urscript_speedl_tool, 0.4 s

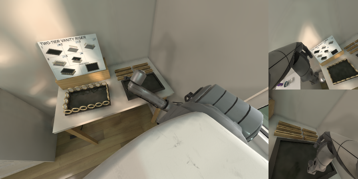R 36 598 551, 0 99 16, 24 -15 96, 33, tips 14 16 125, 16 84 126, 7 47 80, -10 43 71. L -417 21 347, -1 100 0, 38 0 -93, 36, tips 13 -13 128, 16 -85 126, 7 -47 80, -11 -44 72. Base. Head -38 52. Camera 1622, 0 79 61, 100 0 0

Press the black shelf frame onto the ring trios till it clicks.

speedl(in_tool([-0.113, 0.190, 0.055, 0.14, -0.08, 0.44]), a=5) # right
rq_move(207) # right
set_thumb([0.002, 0.018, -0.001]) # right
set_index([0.002, -0.011, 0.000]) # right
set_middle([0.000, 0.000, 0.000]) # right
set_ring([0.000, 0.000, 0.000]) # right
speedl(in_tool([0.126, 0.006, 0.199, 0.00, 0.00, 0.53]), a=5) # left
rq_move(207) # left
set_thumb([0.005, -0.024, -0.005]) # left
set_index([0.003, 0.017, 0.000]) # left
set_middle([0.000, 0.000, 0.000]) # left
set_ring([0.000, 0.000, 0.000]) # left
set_base([0.000, 0.000, 0.000])
set_head([0.00, 0.00])
